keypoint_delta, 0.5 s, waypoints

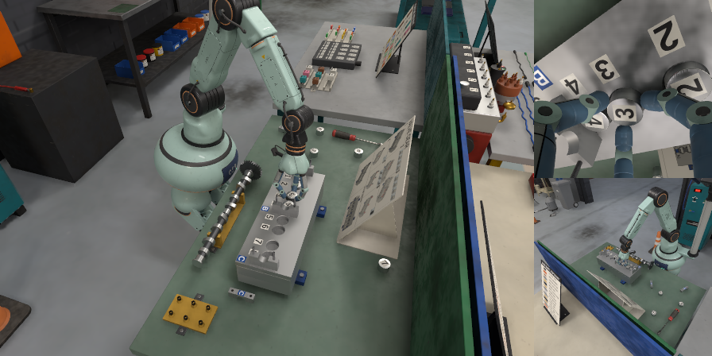R 60 810 840, -6 98 -19, 98 10 18, 34, tips 0 -23 147, 22 14 146, -22 14 146. Base. Camera 945, -1 66 75, 100 2 0

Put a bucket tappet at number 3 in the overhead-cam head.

R500491501493500499507501502t500498500i506504501m499501500 B500500500
